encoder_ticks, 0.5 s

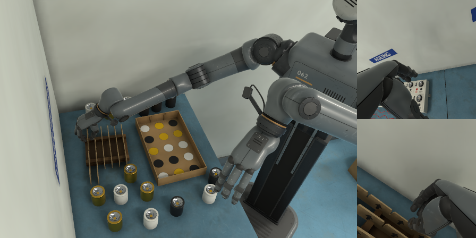R joints 17 46 -1 54 30 -44 25, 564 -673 100, 2 -3 -100, 80 -60 4, 12, tips 17 33 124, 25 61 125, 6 61 124, -13 41 66. L joints 101 42 -64 74 -107 87 -127, 619 -20 535, 0 0 -100, -100 0 0, 96, tips 17 13 122, 29 -106 123, 6 -107 125, -18 -107 121. Torso joints 786. Base. Camera 1102 118 1186, -58 -39 -71, -63 77 9
2242,2577,2039,2664,2387,1547,2330,12,17,33,124,25,61,125,6,61,124,-13,41,66,3200,2525,1325,2893,826,3036,604,96,17,13,122,29,-106,123,6,-107,125,-18,-107,121,786,0,0,2048

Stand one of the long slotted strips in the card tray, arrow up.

2303,2542,2005,2529,2382,1628,2311,11,17,33,123,24,61,124,6,62,124,-13,41,67,3200,2525,1325,2894,826,3036,605,96,17,13,122,29,-106,123,6,-107,125,-18,-107,121,786,0,0,2048
